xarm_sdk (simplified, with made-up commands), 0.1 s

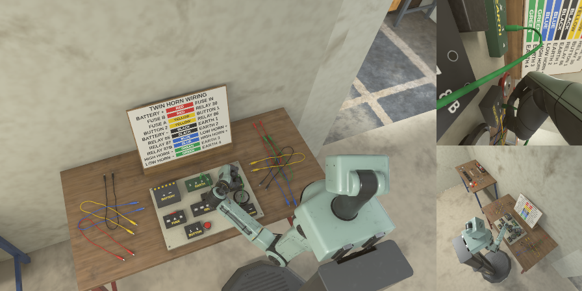R 537 35 57, 4 -80 -61, 100 3 3, 0, tips 21 44 129, 24 66 132, 8 54 76, -14 52 67. Base. Camera -202 447 1574, 52 -21 -83, -34 -94 3
arm.set_servo_cartesian([536.9, 34.6, 57.3, 177.4, 52.7, 89.5])
arm.set_gripper_position(0)
arm.move_thumb(20.7, 44.2, 128.5)
arm.move_index(24.4, 66.3, 132.4)
arm.move_middle(8.5, 53.8, 75.9)
arm.move_ring(-13.8, 51.6, 67.0)
base.move(0.0, 0.0, 0.0)

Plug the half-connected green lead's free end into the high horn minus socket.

arm.set_servo_cartesian([536.2, 35.3, 55.7, 177.5, 52.6, 89.6])
arm.set_gripper_position(2)
arm.move_thumb(21.2, 46.7, 127.0)
arm.move_index(25.4, 62.8, 130.4)
arm.move_middle(8.5, 53.8, 76.2)
arm.move_ring(-13.8, 51.6, 66.9)
